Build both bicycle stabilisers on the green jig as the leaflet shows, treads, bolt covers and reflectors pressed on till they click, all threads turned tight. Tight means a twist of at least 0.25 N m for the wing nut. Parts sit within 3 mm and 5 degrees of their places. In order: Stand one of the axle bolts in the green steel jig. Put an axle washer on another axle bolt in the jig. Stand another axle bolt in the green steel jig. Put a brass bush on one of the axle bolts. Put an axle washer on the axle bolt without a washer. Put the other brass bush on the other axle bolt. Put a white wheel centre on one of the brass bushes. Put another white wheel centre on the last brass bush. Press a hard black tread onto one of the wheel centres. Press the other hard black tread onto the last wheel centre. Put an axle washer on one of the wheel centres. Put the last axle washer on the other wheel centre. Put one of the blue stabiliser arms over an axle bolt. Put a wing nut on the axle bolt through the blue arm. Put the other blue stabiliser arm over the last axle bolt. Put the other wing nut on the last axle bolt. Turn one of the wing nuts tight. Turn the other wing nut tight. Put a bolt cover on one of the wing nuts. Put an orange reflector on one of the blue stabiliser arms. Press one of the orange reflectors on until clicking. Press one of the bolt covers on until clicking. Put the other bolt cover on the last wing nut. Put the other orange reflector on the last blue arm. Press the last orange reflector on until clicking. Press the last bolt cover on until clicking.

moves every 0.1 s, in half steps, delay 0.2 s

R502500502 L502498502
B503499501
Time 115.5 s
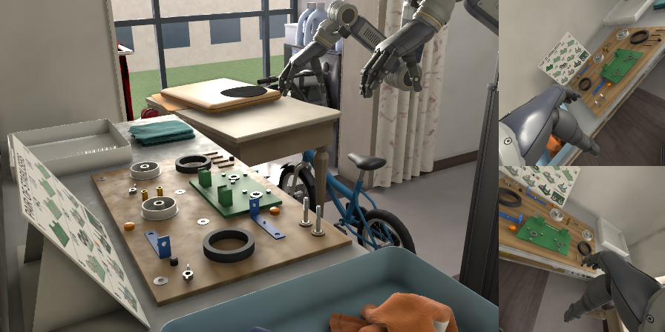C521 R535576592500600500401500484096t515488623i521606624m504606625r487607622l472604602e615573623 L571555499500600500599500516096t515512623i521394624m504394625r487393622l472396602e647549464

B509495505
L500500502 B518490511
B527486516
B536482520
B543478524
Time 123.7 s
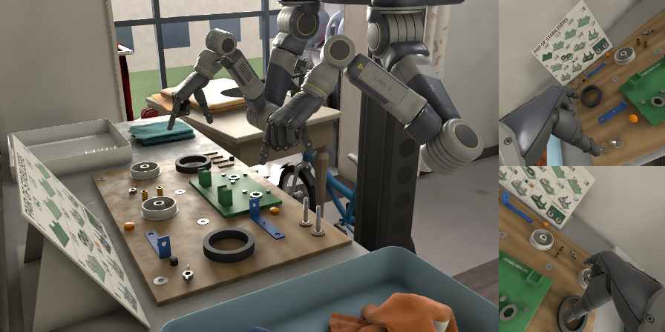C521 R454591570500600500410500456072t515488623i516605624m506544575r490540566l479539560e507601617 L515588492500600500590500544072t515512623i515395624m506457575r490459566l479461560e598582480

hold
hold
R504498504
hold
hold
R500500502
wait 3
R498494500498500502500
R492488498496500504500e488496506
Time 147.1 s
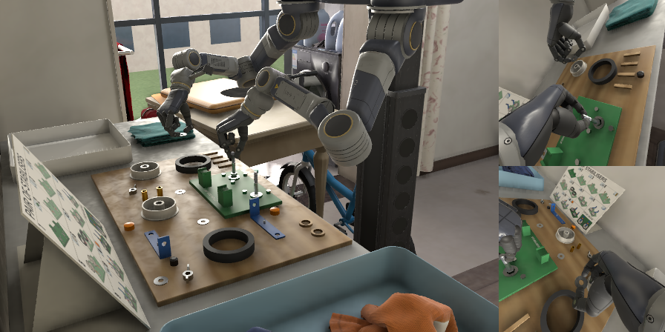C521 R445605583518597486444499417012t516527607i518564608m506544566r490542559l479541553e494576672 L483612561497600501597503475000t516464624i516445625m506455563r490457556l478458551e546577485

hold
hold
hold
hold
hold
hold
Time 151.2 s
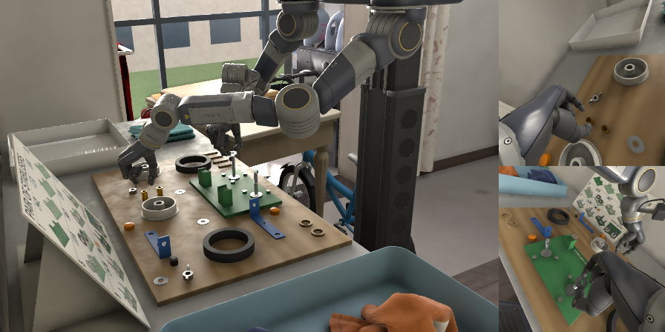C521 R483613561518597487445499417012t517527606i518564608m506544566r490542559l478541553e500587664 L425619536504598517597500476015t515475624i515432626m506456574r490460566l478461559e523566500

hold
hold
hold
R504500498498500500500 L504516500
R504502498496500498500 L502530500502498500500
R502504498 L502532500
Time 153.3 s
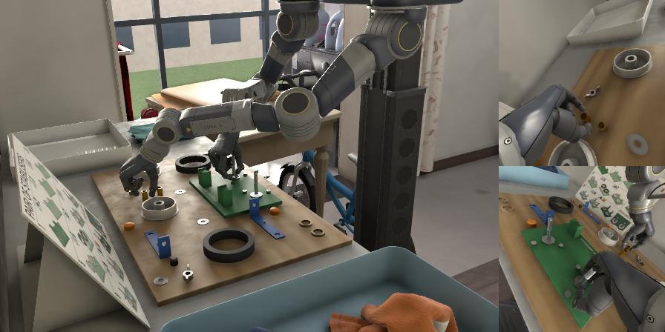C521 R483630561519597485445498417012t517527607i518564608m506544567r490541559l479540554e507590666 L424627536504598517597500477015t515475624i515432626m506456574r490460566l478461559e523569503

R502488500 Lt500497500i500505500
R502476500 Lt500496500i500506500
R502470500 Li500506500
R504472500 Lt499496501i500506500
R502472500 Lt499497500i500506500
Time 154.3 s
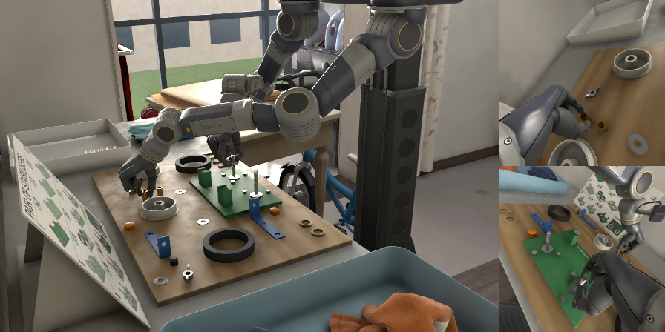C521 R483619561519597485444498417012t516527607i518563608m506544567r490541559l479540554e504589665 L424627536504598517597500477004t515469625i516442627m506456574r490460566l478461559e523569503

R502486500 L510478494t501487496i502511495
L522458488t501487496i502512496m500500497r500500497
L548444470m500500497r500500497l500500498e536498440
L574440451m500500497l500500498
R504498498 L590442437t502488497m500500497r500500497l500499498
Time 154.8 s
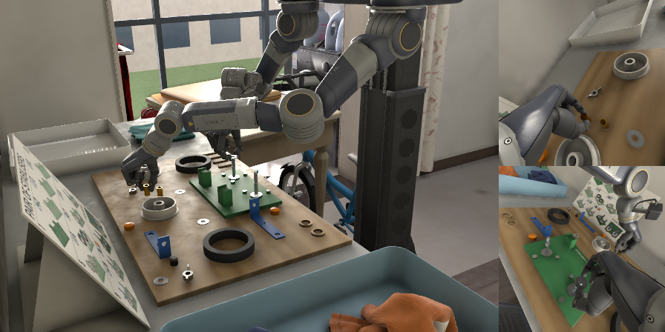C521 R483615561519597485445498417012t516527607i518563608m506544567r490541559l479540554e502588665 L427621534504598517597500477003t515467624i516443626m506456571r490460562l479460556e525569499

L598450435m500500497r500500497l500499498
L600456433e584512443
L600460433m500500497r500499498l500499498
L600462433
L600466433
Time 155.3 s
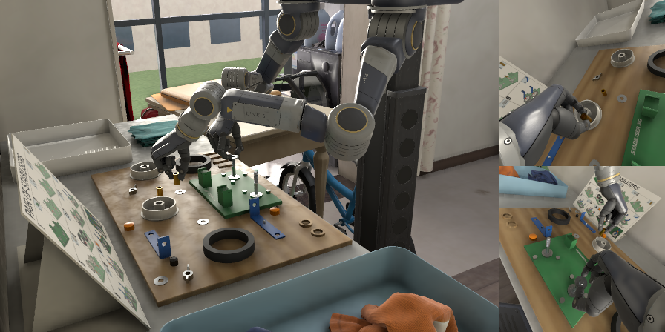C521 R483615561519597485445498417012t516527607i518563608m506544567r490541559l479540554e502588665 L452607516503599517597501477003t514467624i516443626m507456566r490460558l479459553e546572481

L601468431m500499498r499499499l500499499e588506475
L601472431e588504481
L598478433500502498500e584506489
L590482439t503488496r500499499e574506497
L570490453e556504504
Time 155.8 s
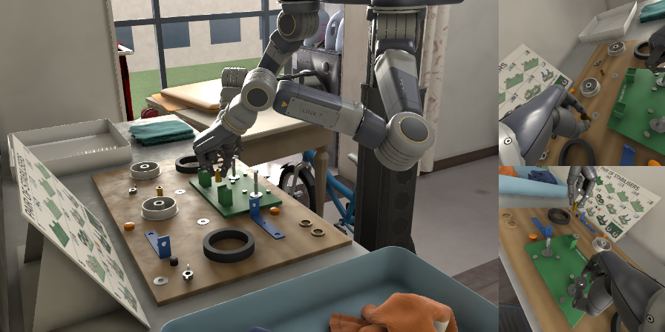C521 R483615561519597485445498417012t516527607i518563608m506544567r490541559l479540554e502588665 L479599498503599517597501477003t514467624i516443626m507455563r490458557l478458551e572576473

L546498470
L526504484
L514506492
L506504498
L504502500
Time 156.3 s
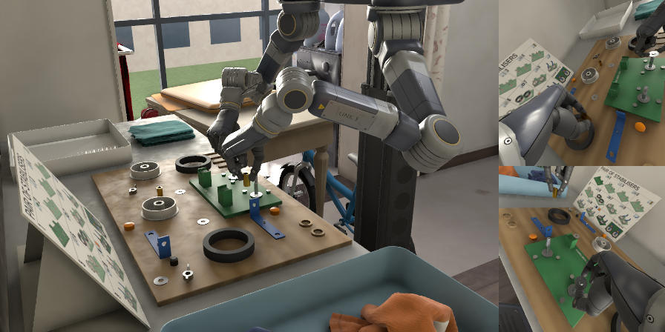C521 R483615561519597485445498417012t516527607i518563608m506544567r490541559l479540554e502588665 L493598488504598517597500476003t516467624i516443626m507455563r490458556l478458551e587578475

L502502502
hold
L500498502
hold
hold
hold
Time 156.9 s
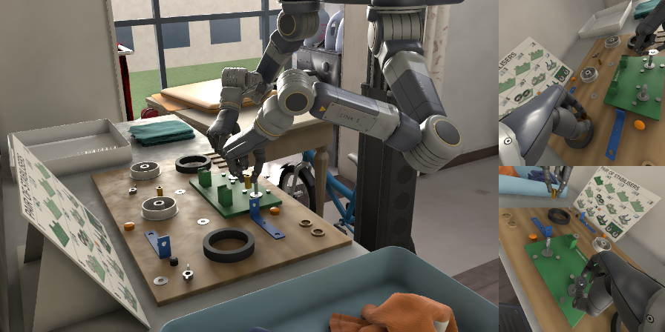C521 R483615561519597485445498417012t516527607i518563608m506544567r490541559l479540554e502588665 L493599488504598517597500476003t516467624i516443626m507455563r490458556l478458551e587578475

hold
hold
hold
R500500502
L502498504
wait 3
R500494502502500498500
R500490502504500494500t500502498i500497498
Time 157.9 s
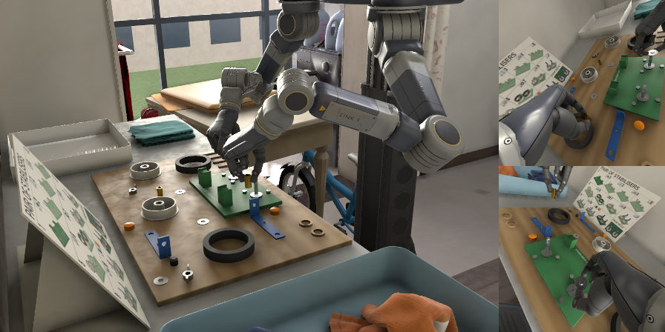C521 R483615561519597485445498417012t516527607i518563608m506544567r490541559l479540554e502588665 L493599488504598517597500476003t516467624i516443626m507455563r490458556l478458551e587578475

R500496502504500496500
R500506502
R502518502
R502528502
R502532502
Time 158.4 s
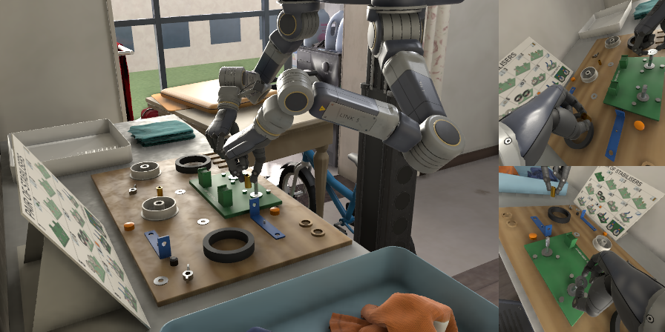C521 R483616561522597487445502417012t517527607i518564608m506544567r490541559l479540554e500588664 L493599488504598517597500476003t516467624i516443626m507455563r490458556l478458551e587578475

R502534502
R500534502
R500536502
R502532502
R502526502
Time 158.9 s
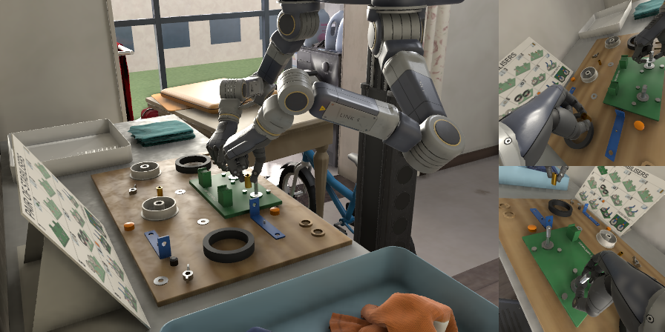C521 R483626561522597487445502417012t517527606i518564608m506544567r490541559l479540554e505590665 L493599488504598517597500476003t516467624i516443626m507455563r490458556l478458551e587578475

R502514500
hold
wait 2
Rt500501499i500498499
R502496502t500501500i500499500
Rt500498500i500502500
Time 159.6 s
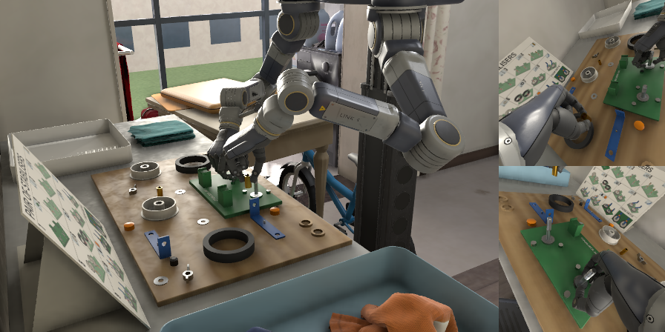C521 R483630561522597487445502417011t517527606i518564608m506544567r490541559l479540554e506590665 L493599488504598517597500476003t516467624i516443626m507455563r490458556l478458551e587578475

R500494502t500497500i500503500
R500478502t499495500i499505500 Lt501489497i502513495
R502462502t500496500i499506500m500500503r500500502l500500502
R502448500m500500505l500499504
R500442498m500500505
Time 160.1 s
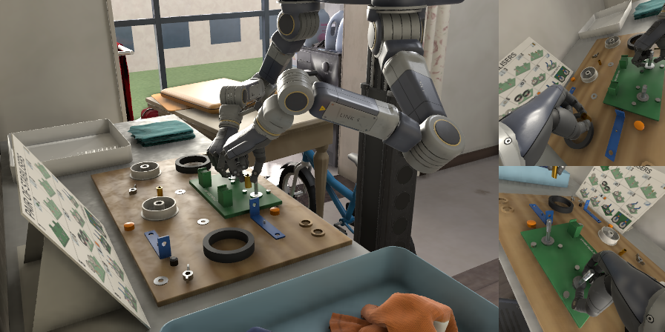C521 R483627561522597487444501417016t517525606i517567608m506544567r490541559l479540554e505590665 L493599488504598517597500476003t515467624i516443626m507455563r490458556l478458551e587578475

R496436486500498500500m500500504r500500502l500499504
R492436466500494500500l500500502
R481450430500488500500r500500502e411474431 L500500500
R469470398500482502500m500500501r500500502l501500501e399462409 L500500500
R465490378498478502500r500500502e411460395
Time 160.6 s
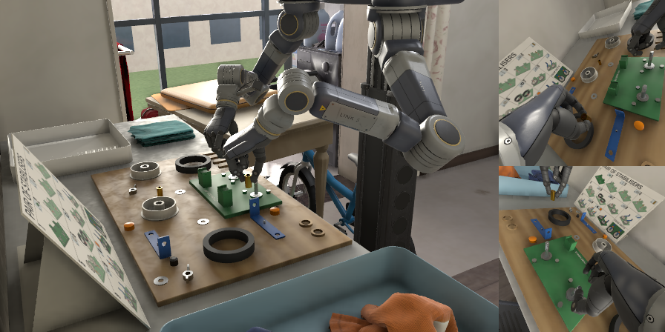C521 R482611557522597488446502416020t517522606i517572608m506544573r490541562l478539559e496588659 L493598489504598517597500476004t515468624i516444626m507455563r490458556l478458551e587578475

R467508374498478504500e433462392
R467524378498480504500r500499501e455466394
R467538384496480504500r500499501e473470396
R467554394496482504500
R469564406498484504500
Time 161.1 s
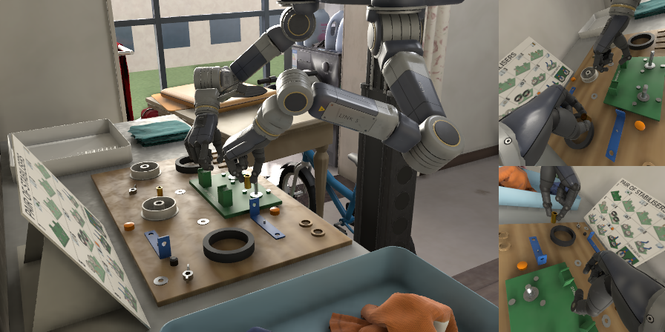C521 R472611523523597493465501406020t517522606i517572608m506543574r490541565l479539560e474576625 L493599488504598517597500476004t515468624i516444626m507455563r490458556l478458551e587578475

R480564436498488502500r500500501
R488554466498494502500
R492538490
R496522500
R498512502498500502500
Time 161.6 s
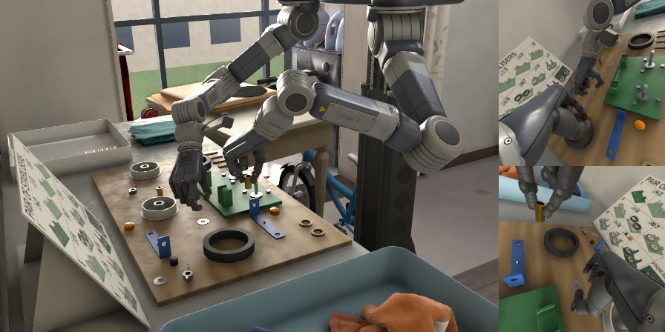C521 R467625504523597495476500403020t517522606i517572608m506544574r490540566l479539560e475574609 L493599488504598517597500476004t515468624i516444626m507455563r490458556l478458551e587578475

R500506502
hold
hold
hold
hold
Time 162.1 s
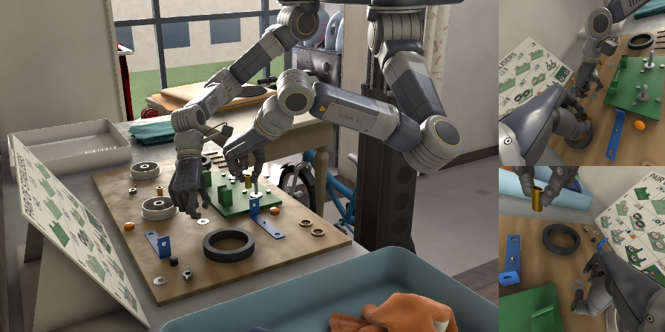C521 R466628503522597494476499403020t517522606i517572608m506544574r490540566l479539560e476575608 L493599488504598517597500476004t515468624i516444626m507455563r490458556l478458551e587578475

hold
R500500504
hold
R502498504
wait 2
R502512502
R504524502
R504528502
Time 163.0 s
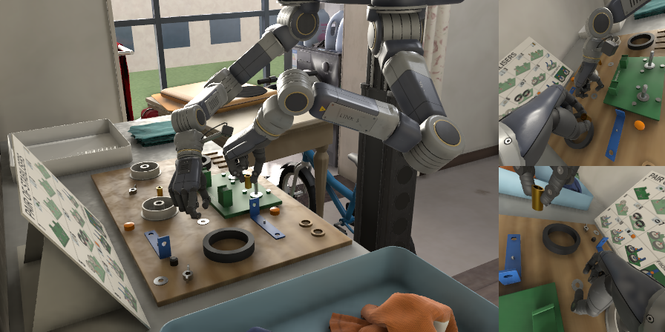C521 R466629504521597494476499403020t517522606i517572608m506543574r490540566l479539560e477576608 L493599488504598517597500476004t515468624i516444626m507455563r490458556l478458551e587578475

R500522502
R500514504
hold
hold
R502500502t501505500i501495500
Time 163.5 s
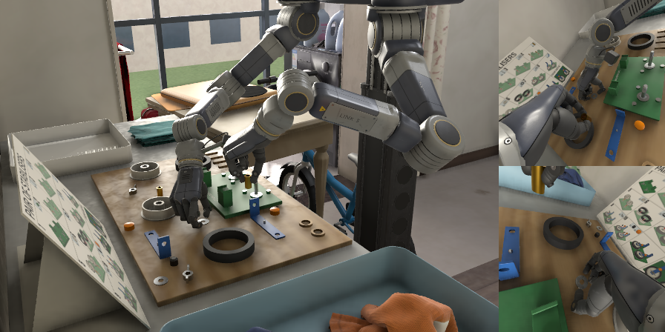C521 R466635503522597494476499403020t517522606i517571608m506543574r490540566l479539560e478577608 L493599488504598517597500476004t515468624i516444626m507455563r490458556l478458551e587578475

hold
Ri501495500
Rt500503500i500495500
Ri500495500
Rt500502500i500495500
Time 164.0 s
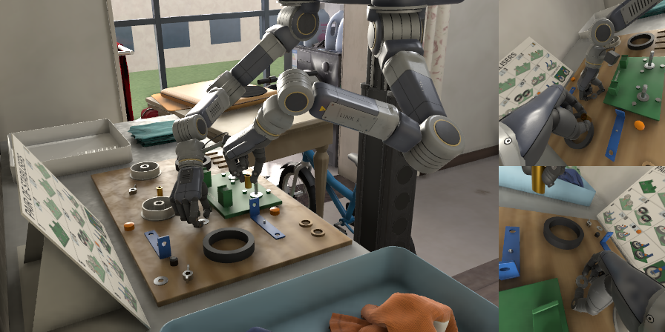C521 R466635504522597494476499403014t517526606i518567608m506543574r490540566l479539560e478577608 L493599488504598517597500476004t515468624i516444626m507455563r490458556l478458551e587578475

Rt500503500i501495500
Rt500501500i501498499
Rt500503499i501496498m500500498r500500498l500500498
Rt500505497i501494496m500500497r500500497
Rt500506497m500500497l501500497 Lt503487497i502511496
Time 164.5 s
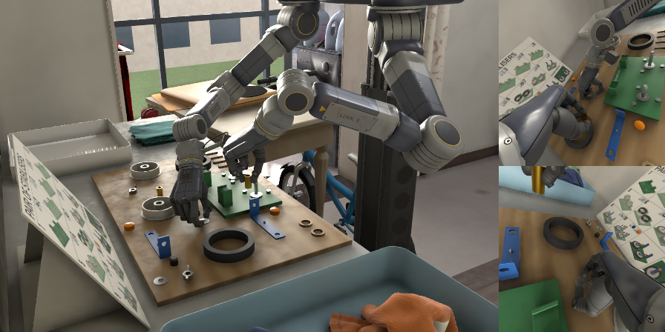C521 R466634504522597494476499403012t518527607i518563609m506543574r490540566l479539560e478577608 L493599488504598517597500476004t515468624i516444626m507455563r490458556l478458551e587578475

Ri501493496m500500497r500500497
R502498502m500500497r500500497l501501497
R502494502t499504498m500500497
R502478502t499503498i501493497m500500497r500500497l500500498e490490504
R504454506t499501498i501495498m500500497r500500497l500500498e484484510
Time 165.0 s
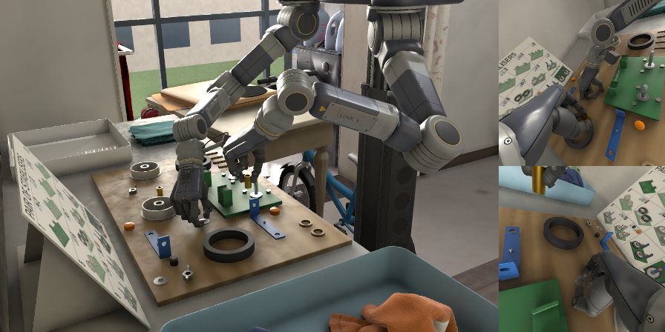C521 R467634504522597494476499403011t518528607i518564608m506544569r490540562l479539556e478577608 L493599488504598517597500476003t516468625i516443626m507455563r490458556l478458551e587578475

R520434520500504500500i500496498m500500497r500501498e482488526
R544416540500506500500m500501499l500501499e482492548
R566414560500510500500r499502500 Lt501488496
R581426571500512500500i501495498
R589448577500514498500t499503499i501494497m500500499r499501499l500501499
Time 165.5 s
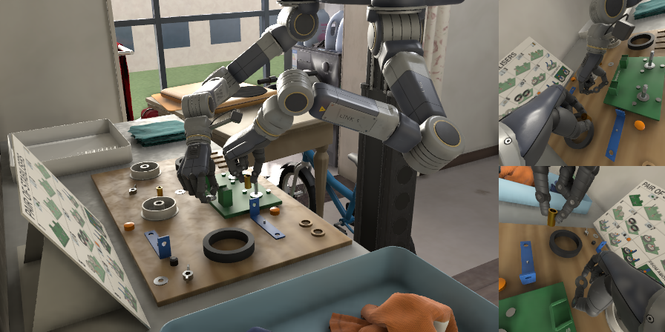C521 R473619509521598493473499404012t518527606i517564608m506544566r491541559l479540553e474575614 L493599488504598517597500476003t516468625i516443626m507455563r490458556l478458551e587578475

R593466581502514498500m500500498r500501498e522530556
R583488571502512500500t500504498i502493497l500501498e526528546
R560510552502508500500t500505497m500501498r500501498
R536520532502504498500i501493497
R516518516t499503498
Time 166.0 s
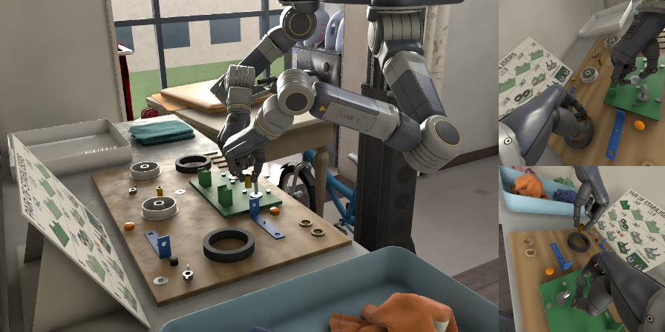C521 R496609529519598490460498408012t518528607i518564608m506545564r490543557l478542551e481584633 L493599488504598517597500476003t516468624i516443626m507455563r490458556l478458551e587578475

R506514506t499501499i500495498
R502508502i500496498m500499501r500499501l500500501
R502504502i501496498m500499502r500499502l501499502
Rm500499503
Rr500500502
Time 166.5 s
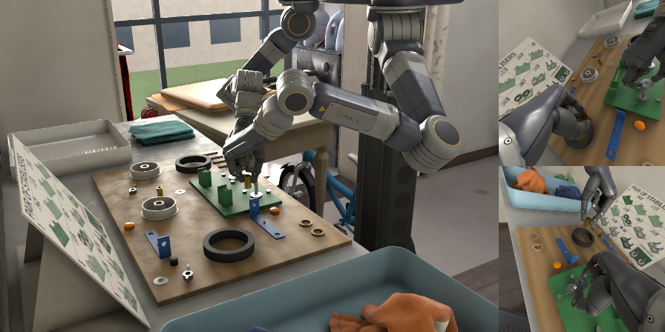C521 R498613531520597491460499408012t517527607i518564608m506545564r490542557l478542552e483586635 L493599488504598517597500476003t516468624i516443626m507455563r490458556l478458551e587578475

hold
hold
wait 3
R500500500500500496500
R500500498502500492500
R500500498502500494500
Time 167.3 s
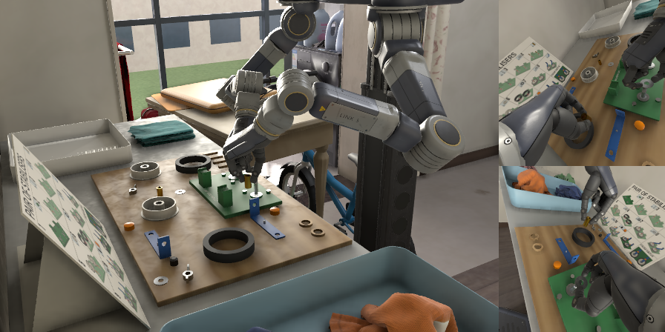C521 R498613531521597491460500408012t517527607i518564608m506544566r490542559l479541553e483586635 L493599488504598517597500476003t516468624i516443626m507455563r490458556l478458551e587578475

R500500498502502496500
R502504500
R502506502
R502508504
R500510502
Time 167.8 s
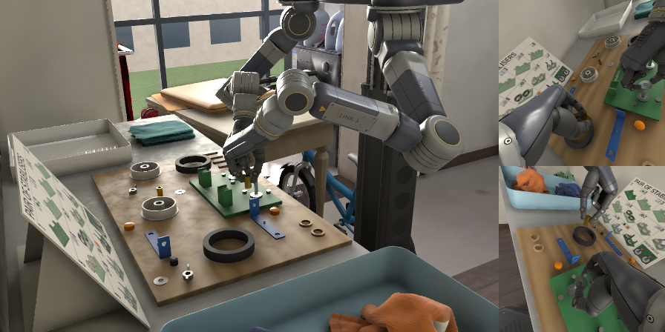C521 R498614530525596492459503409012t517527607i518564608m506544566r490542559l479541553e483586633 L493599488504598517597500476003t516468624i516443626m507455563r490458556l478458551e587578475

R500518502
R502528502
R502532502
R500534502e508506508
R502534502
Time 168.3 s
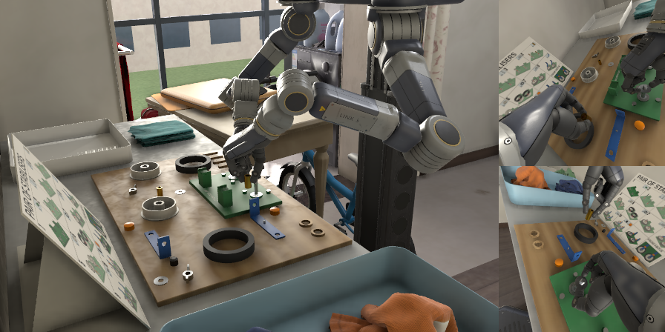C521 R498620530525597492459503409012t517527607i518564608m506544566r490542559l479541553e486588635 L493599488504598517597500476003t516468624i516443626m507455563r490458556l478458551e587578475

R502536504
R500532502t500501498i500497499m500500501l500500501
R500526502
R502514502
hold
